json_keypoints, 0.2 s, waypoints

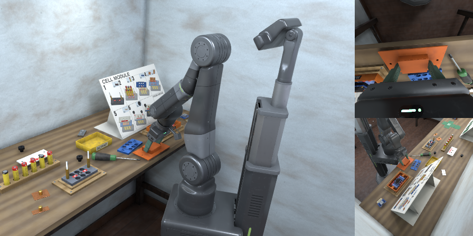R 293 -213 849, 35 -16 -92, 41 91 0, 72. Base. Camera 15 1059 1587, 12 -90 -41, -98 -17 8
{"arm": {"points": [250.3, -194.4, 959.8, 274.0, -255.1, 849.2, 311.6, -171.6, 849.3]}, "base": [0.0, 0.0, 0.000]}

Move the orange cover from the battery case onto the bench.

{"arm": {"points": [250.0, -194.3, 952.6, 274.3, -253.3, 841.9, 310.4, -173.2, 842.0]}, "base": [-0.4, 0.0, 0.000]}
